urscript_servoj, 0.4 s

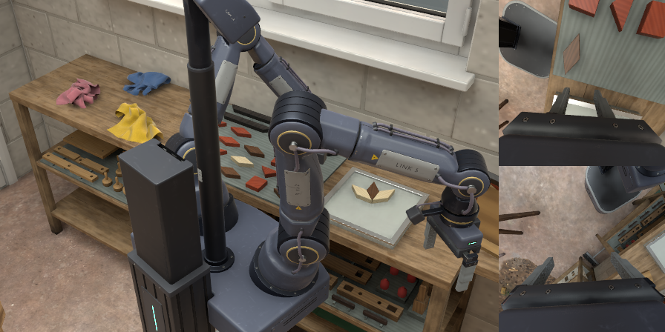R joints 47 -18 -5 108 -14 74 -24, 180 -472 301, -1 0 -100, 44 90 0, 110. L joints -17 40 1 113 -33 38 -20, 404 87 77, 0 0 -100, 92 39 0, 46. Torso joints 491. Base. Camera -656 -836 1174, 53 60 -60, 73 -68 -3
servoj([0.8283, -0.3120, -0.0922, 1.8840, -0.2503, 1.2985, -0.4274]) # right
rq_move(0) # right
servoj([-0.2983, 0.7050, 0.0235, 1.9674, -0.5805, 0.6621, -0.3541]) # left
rq_move(149) # left
set_torso([0.491])
set_base([0.000, 0.000, 0.0000])

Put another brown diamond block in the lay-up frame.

servoj([0.8281, -0.3113, -0.0914, 1.8838, -0.2505, 1.2977, -0.4263]) # right
servoj([-0.2738, 0.5979, -0.0710, 2.1912, -0.6391, 0.5198, -0.2713]) # left
set_base([0.000, 0.000, -0.0004])
